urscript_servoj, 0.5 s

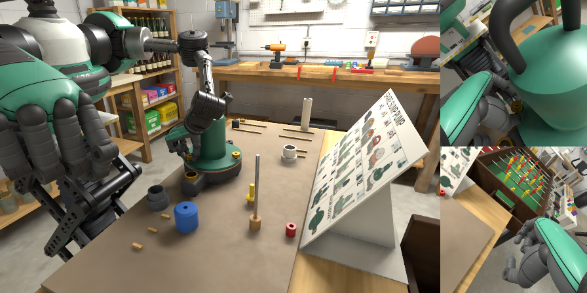R joints 86 73 -62 100 78 -75 22, 536 -360 1124, 0 1 -100, 100 7 0, 14, tips 18 26 107, 17 68 108, 7 43 74, -10 41 66, -22 39 60. L joints 92 14 -107 76 119 -106 -128, 390 71 912, -5 17 -99, 98 -20 -8, 15, tips 15 -28 124, 24 -59 126, 6 -58 125, -10 -40 64, -21 -39 58. Torso joints 290. Base. Camera 753 -484 1254, -38 82 -43, 91 41 -3
servoj([1.4993, 1.2789, -1.0862, 1.7442, 1.3564, -1.3113, 0.3787]) # right
rq_move(218) # right
set_thumb([0.018, 0.026, 0.107]) # right
set_index([0.017, 0.068, 0.108]) # right
set_middle([0.007, 0.043, 0.074]) # right
set_ring([-0.010, 0.041, 0.066]) # right
set_little([-0.022, 0.039, 0.060]) # right
servoj([1.6130, 0.2449, -1.8703, 1.3196, 2.0738, -1.8475, -2.2351]) # left
rq_move(214) # left
set_thumb([0.015, -0.028, 0.124]) # left
set_index([0.024, -0.059, 0.126]) # left
set_middle([0.006, -0.058, 0.125]) # left
set_ring([-0.010, -0.040, 0.064]) # left
set_little([-0.021, -0.039, 0.058]) # left
set_torso([0.290])
set_base([0.000, 0.000, 0.0000])

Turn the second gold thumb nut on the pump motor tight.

servoj([1.4994, 1.2762, -1.0867, 1.7402, 1.3561, -1.3113, 0.3771]) # right
rq_move(217) # right
set_index([0.018, 0.067, 0.108]) # right
set_ring([-0.010, 0.040, 0.066]) # right
servoj([1.7124, 0.1555, -1.9754, 1.5917, 1.7091, -1.9175, -2.7994]) # left
rq_move(213) # left
set_thumb([0.015, -0.027, 0.124]) # left
set_index([0.024, -0.061, 0.126]) # left
set_middle([0.005, -0.059, 0.125]) # left
set_little([-0.021, -0.040, 0.058]) # left
set_base([0.000, 0.000, 0.0003])
